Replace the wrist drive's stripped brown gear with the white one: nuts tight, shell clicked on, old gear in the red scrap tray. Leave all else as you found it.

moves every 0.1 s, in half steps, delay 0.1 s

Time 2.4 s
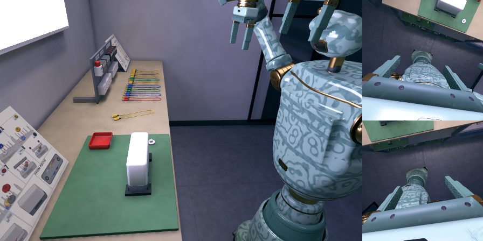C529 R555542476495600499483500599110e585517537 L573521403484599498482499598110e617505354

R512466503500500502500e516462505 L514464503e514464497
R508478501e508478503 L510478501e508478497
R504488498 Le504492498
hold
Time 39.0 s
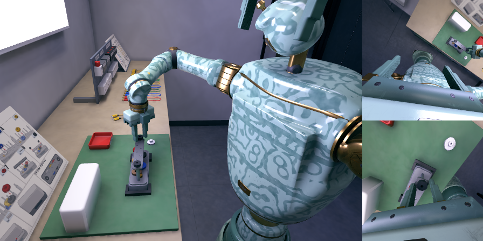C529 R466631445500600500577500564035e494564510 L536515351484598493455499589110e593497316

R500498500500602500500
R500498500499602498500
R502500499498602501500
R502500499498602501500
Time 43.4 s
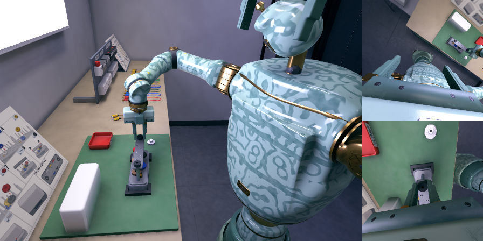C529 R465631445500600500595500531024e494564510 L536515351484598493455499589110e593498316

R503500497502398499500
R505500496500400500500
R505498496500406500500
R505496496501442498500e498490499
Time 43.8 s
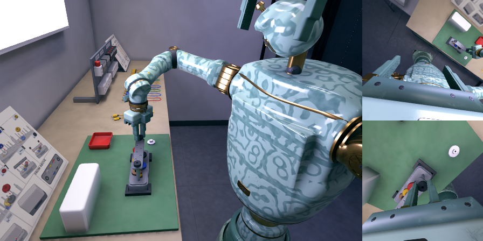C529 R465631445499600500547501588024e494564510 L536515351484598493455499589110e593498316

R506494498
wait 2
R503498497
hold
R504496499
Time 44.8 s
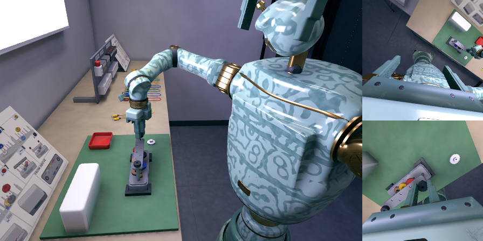C529 R465628445500600500537500593024e494562510 L536515350484598493455499589110e593497316

R467500553500588500500
R469520554500598500500
R473536545500604500500
R478548535500606500500
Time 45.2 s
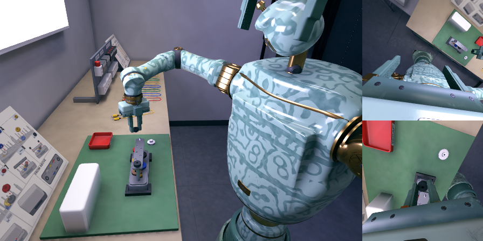C529 R458629457501600500588499548024e499565515 L536515351484598493455499589110e593497316

R483560529501606502500
R485568527501608502500
R484570525499608502500
R485570523499600502500e493506496
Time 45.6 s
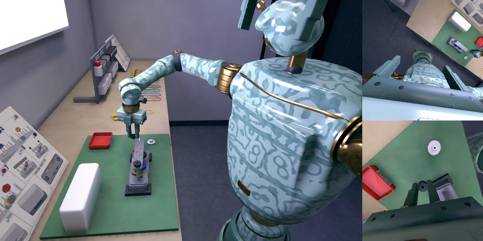C529 R454643463501600500595499468024e499568515 L536515351484598493455499589110e593497316

R492564515499566502500
R493552506501530502500
R499536502500510500500
R500518500
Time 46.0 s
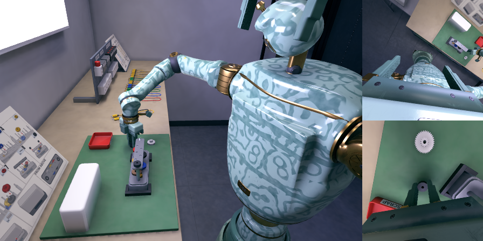C529 R452657466501600500573500431024e497570513 L536515351484598493455499589110e593497316

R502506499
R502502499
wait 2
R500500500
hold
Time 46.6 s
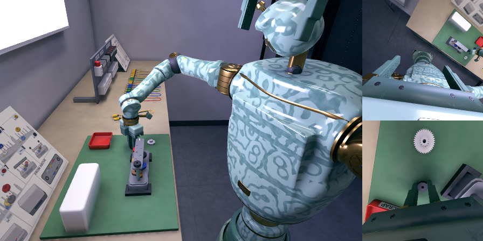C529 R452658466500600500572499431024e497571513 L536515351484598493455499589110e593497316

hold
hold
R500500500500500500514
hold
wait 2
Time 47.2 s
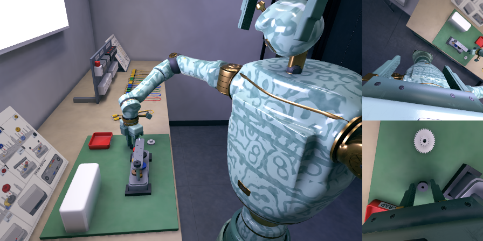C529 R452658466501600500572499431038e497571513 L536515351484598493455499589110e593497316

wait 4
R502494499
R502482499
R501464498500508500500
R505438488500530500500
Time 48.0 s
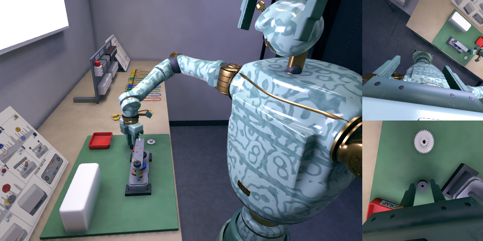C529 R452655466501600500572499430038e497570513 L536515351484598493455499589110e593497316

R508420477500554500500
R510412468500574500500
R514414459500586500500
R517422448499594498500
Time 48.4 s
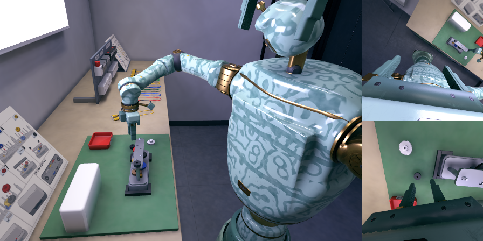C529 R454638460500600500534500406038e499568515 L536515351484598493455499589110e593497316

R520440435499598498500
R524464419499596498500e461478463
R527484408498592501500
R528494403498590501500
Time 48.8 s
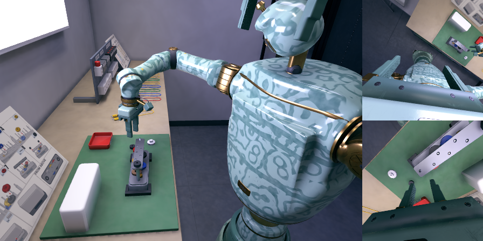C529 R458627445500600500462500407038e493564509 L536515351484598493455499589110e593497316

R530498405498588499500
R530498405498588499500
R528498405498586499500
R528498405498586499500
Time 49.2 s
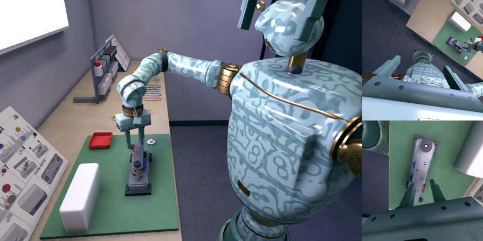C529 R465626424500600500412500452038e483564495 L536515351484598493455499589110e593497316

R526498414498580499500e467506426
R520498430498564499500
R515498455498544501500
R509500479498522501500
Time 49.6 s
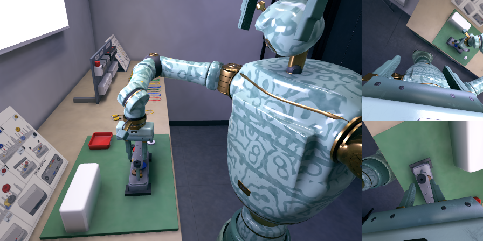C529 R469626406500600500400500504038e475565480 L536515350484598493455499589110e593497316

R503500495
hold
hold
hold
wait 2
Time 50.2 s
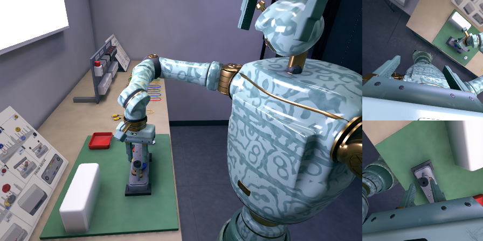C529 R470626405500600499400500510038e474566477 L536515350484598493455499589110e593497316

R500518500500506500500
R500534500500512500500
R500528500500510500500
R500514500
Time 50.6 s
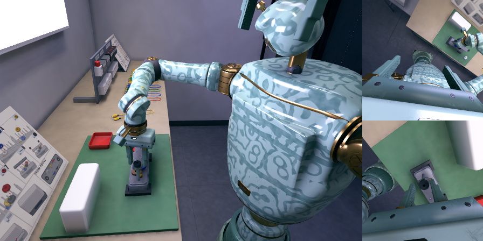C529 R470631405500600500401500515038e474568477 L536515350484598493455499589110e593497316

hold
hold
R500498500500500500478
hold
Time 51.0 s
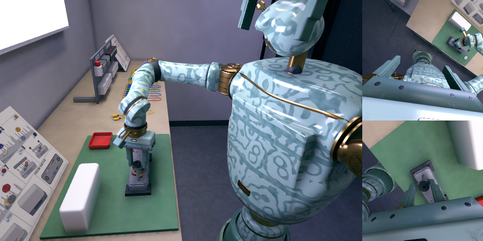C529 R470632405500600500401500516038e474569477 L536515351484598493455499589110e593497316

hold
hold
R504500501500492500500
R502500501500454500500
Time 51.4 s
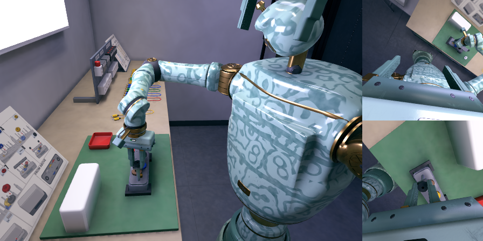C529 R469632405500600500401500515024e474569477 L536515351484598493455499589110e593497316

R502500501502412499490
R502500499502394501500
R502500499501390502500
R502500499501392502500
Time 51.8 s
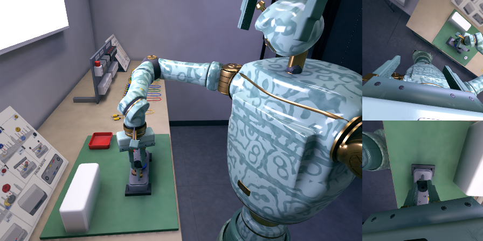C529 R470632405501600500412501452024e474567476 L536515351484598493455499589110e593497316

R502498499501394502500e500478500
R502498499500392500500
R501498498500392500500
R501498498501392502500
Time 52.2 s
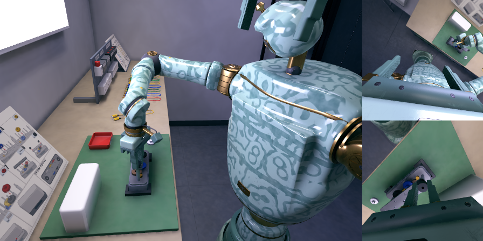C529 R470632405501600500476500403024e474562476 L536515351484598493455499589110e593498316

R501498496501392502500
R501498496501392502500
R501498496500392500500e502478491
R502498493500392500500
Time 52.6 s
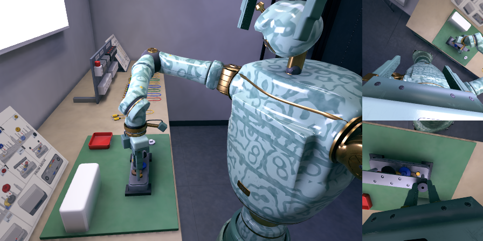C529 R470632406500600500555500417023e474559475 L536515351484598493455499589110e593498316

R502498493498392501500
R502498493498390501500
R502498493498392501500
R504498493498394501500
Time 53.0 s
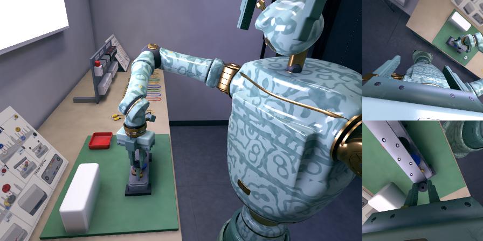C529 R469632406501600500599499485023e475555474 L536515351484598493455499589110e593497315

R504498493500392500500
R506498492500390500500
R506500492498392501500
R506500492498392501500
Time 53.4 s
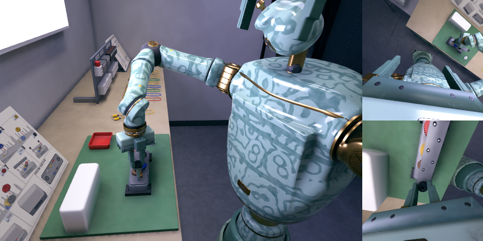C529 R469632406500600501578499562023e475553473 L536515351484598493455499589110e593497316

R507500494500392500500
R507500494500392500500
R507500494499392498500
R507500494499392498500
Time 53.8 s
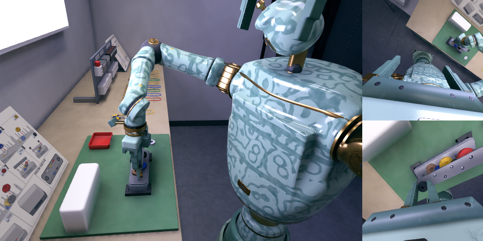C529 R469631406500600500507500600023e475550472 L536515351484598493455499589110e593497316

R507500494500398500512
R507500494500438500500e502488491
hold
R500498500499498498500
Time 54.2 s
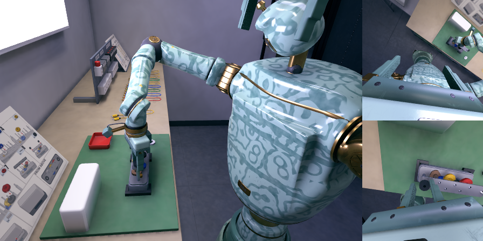C529 R470632405500600500450500587036e476548471 L536515350484598493455499589110e593497316

R500498500499508498500
R501500502500546500500
R500500500500584500500
R500498500500600500500
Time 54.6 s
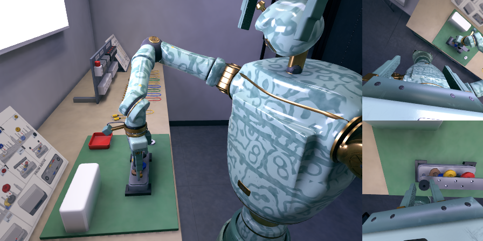C529 R470632405500600500472500596035e476548471 L536515350484598493455499589110e593497316

R501498502498604501500
R502500501498604501500
R502500499498604499500
R500500500499604498500
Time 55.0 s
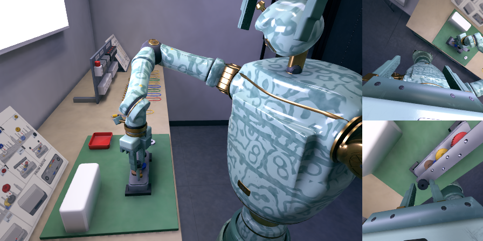C529 R470631405500600500550500587035e475551472 L536515351484598493455499589110e593497316

R500498500500604500500
R500498500498606501500e499506502
R501500502498604501500
R501500502500604500500
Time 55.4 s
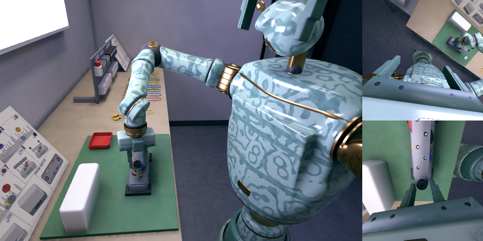C529 R470631405500600500597500524035e475553473 L536515350484598493455499589110e593497316

R502500499499604498500
R502500499498604499500
R500498500498604501500
R501498502500604500500
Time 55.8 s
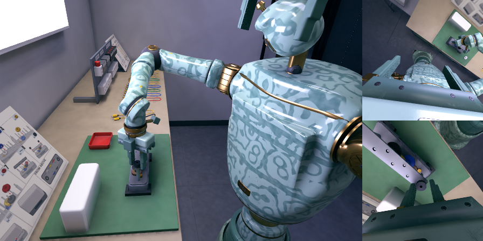C529 R470632405501600499585499447035e475557475 L536515350484598493455499589110e593497316

R500500500500604500500e499510502
R502500499499604498500
R500498500500604500500
R500498500500604500500
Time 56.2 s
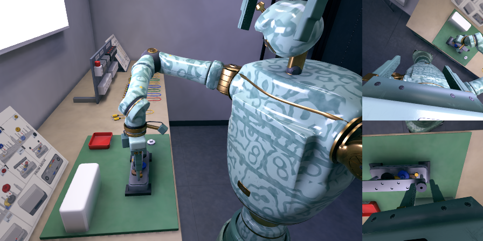C529 R470631405501600500520500402035e474560475 L536515350484598493455499589110e593498316

R502500501499604498500
R501500502500604500500
R500500500500604500500e500508500
R502500499498604501500
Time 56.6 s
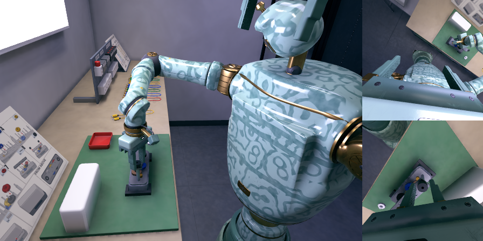C529 R470631405500600500444500417035e474563476 L536515351484598493455499589110e593498316

R502500499498604501500
R500500500499604498500
R500500500499598498500
R501500502500560500500
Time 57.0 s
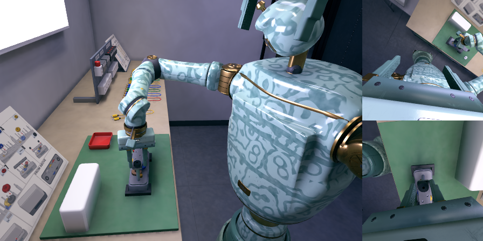C529 R470632405501600500402500483035e474567476 L536515351484598493455499589110e593497316

R501498502500520500500
R500498500
R502500499500500500481
hold
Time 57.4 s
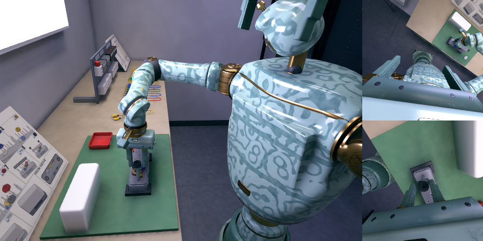C529 R470632405500600500400500501035e474568477 L536515351484598493455499589110e593497316

hold
hold
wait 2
R502498499500454500500
R502498499500410500500
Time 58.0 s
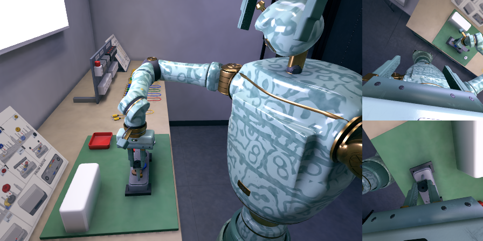C529 R470632405500600500400500501025e474568477 L536515351484598493455499589110e593497316

R502498499501396502500
R502498499501394502500e500478500
R502498499501396502500
R502498499499396502500
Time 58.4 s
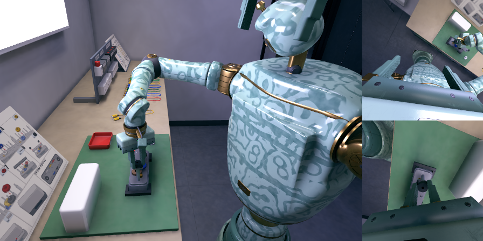C529 R470632405501600500426501432025e474564476 L536515351484598493455499589110e593497316

R501498498499396502500
R501498498499396502500
R501498498499394502500
R501498496501394502500e501478496
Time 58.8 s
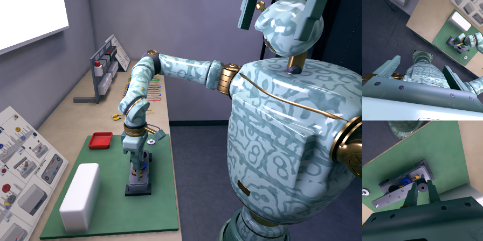C529 R470632405501600500496500400025e474561476 L536515351484598493455499589110e593498316

R501498496501396502500
R500498494500396500500
R500498494500396500500
R502498493498394501500
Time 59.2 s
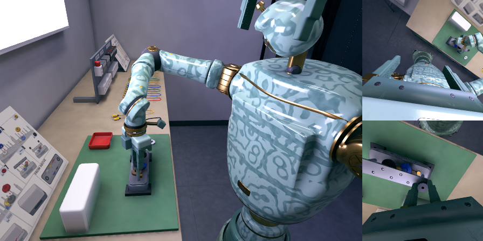C529 R470632406501600501570500428025e475557475 L536515351484598493455499589110e593498316

R502498493498394501500
R504498493498396501500
R504498493499394502500
R504498493499396502500e502480491
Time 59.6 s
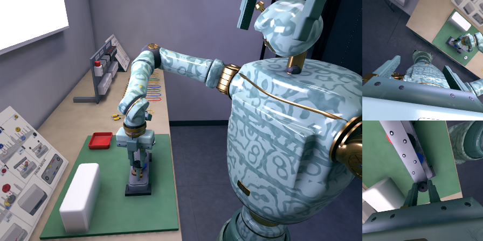C529 R469631406501600500600499501025e475555474 L536515351484598493455499589110e593498316

R504498493500394500500
R504498493500394500500
R507500494500394500500
R507500494500396500500
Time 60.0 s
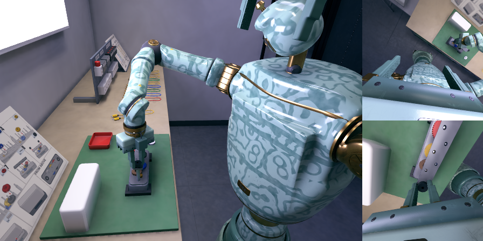C529 R469631406500600501568499573025e475551473 L536515351484598493455499589110e593497316

R507500494500396500500
R507500494500394500500
R505500495500394500500
R505500496499402498510
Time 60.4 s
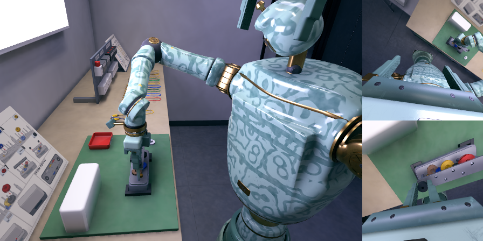C529 R469631405500600500495500600025e476549472 L536515351484598493455499589110e593497316

R505500496499440498500
hold
hold
R500500500500508500500
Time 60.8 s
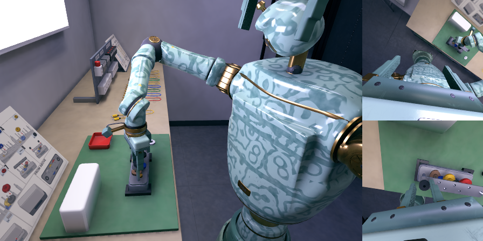C529 R470631405501600500450500586035e476548471 L536515350484598493455499589110e593497316

R500500500500546500500
R500498500500586500500
R500498500498602501500
R502500501498604501500
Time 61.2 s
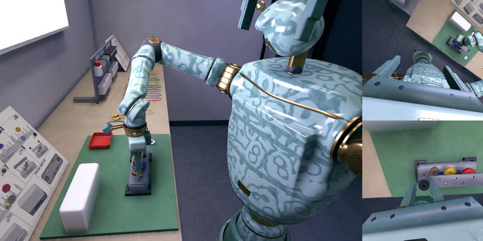C529 R470631405501600500482500598035e476549472 L536515350484598493455499589110e593497316

R502500501500604500500e499508502
R500498500500604500500
R500498500498604501500
R500500500498606499500
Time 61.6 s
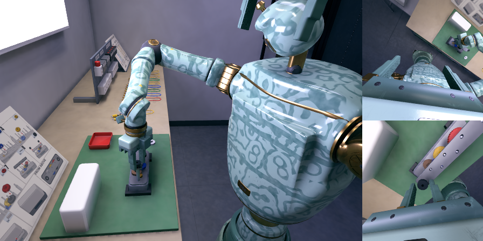C529 R470631405500600500558500582035e475551472 L536515351484598493455499589110e593497316

R500500500498604499500e499508504
R501500502500604500500
R502500501500604500500
R502500499498604501500
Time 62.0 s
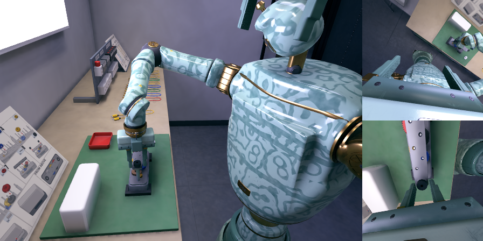C529 R470631405501600500599499514035e475553473 L536515351484598493455499589110e593497316

R500498500498604501500
R500498500500604500500
R502500499499604498500
R500500500498604499500e499510502
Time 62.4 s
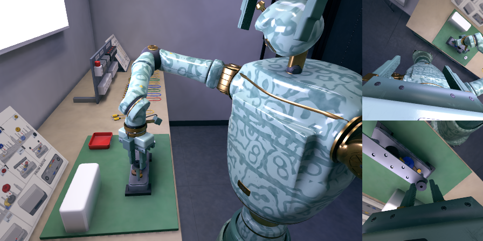C529 R470631405500600500579500438035e475557474 L536515351484598493455499589110e593497316

R501500502500604500500
R501498502500604500500
R502498499500604500500
R502500499500602500500
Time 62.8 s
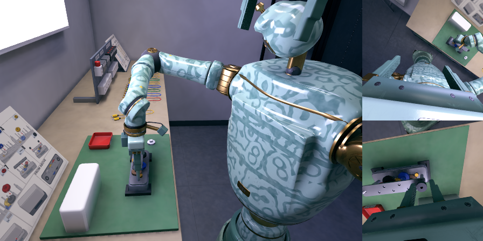C529 R470631405500600500510500400035e474560475 L536515350484598493455499589110e593498316

R502500499498604499500
R500500500498606499500
R501500502500604500500
R501500502500604500500e501510502
